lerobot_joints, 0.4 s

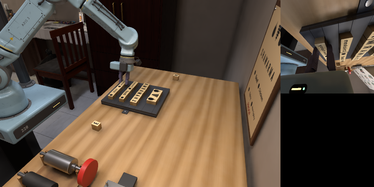R joints -47 41 -16 94 -20 64 110, 499 282 40, 0 -26 -97, 100 -1 1, 21. Torso joints 448. Base. Camera 843 -388 449, -32 78 -54, 93 37 -1
{"j1.pos": -47.4, "j2.pos": 41.2, "j3.pos": -15.7, "j4.pos": 94.0, "j5.pos": -19.8, "j6.pos": 63.7, "j7.pos": 109.9, "grip.pos": 29, "t1.pos": 447.5, "forward.pos": 0.0, "left.pos": 0.0, "turn_left.pos": 0.0}

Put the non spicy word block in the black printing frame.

{"j1.pos": -47.2, "j2.pos": 41.4, "j3.pos": -15.6, "j4.pos": 93.7, "j5.pos": -19.7, "j6.pos": 64.1, "j7.pos": 109.5, "grip.pos": 43, "t1.pos": 447.4, "forward.pos": 0.0, "left.pos": 0.0, "turn_left.pos": 0.0}
